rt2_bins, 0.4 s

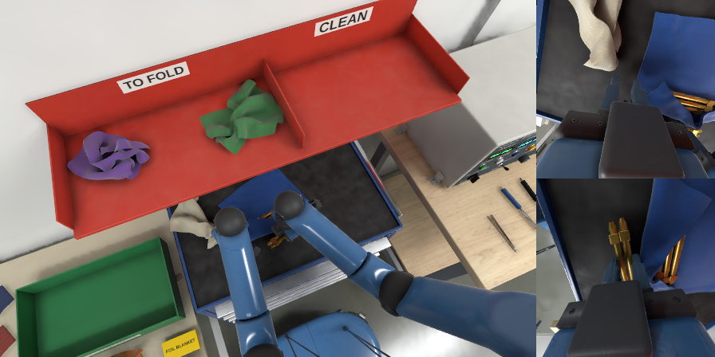R 493 17 29, -1 -1 -100, 96 27 -1, 24. L 548 180 47, 20 6 -98, 29 -96 0, 24. Base. Camera 238 157 991, 42 -14 -90, -37 -93 -2

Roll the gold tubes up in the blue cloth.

0 144 133 135 128 128 128 255 128 128 128 128 128 128 191 128 128 128
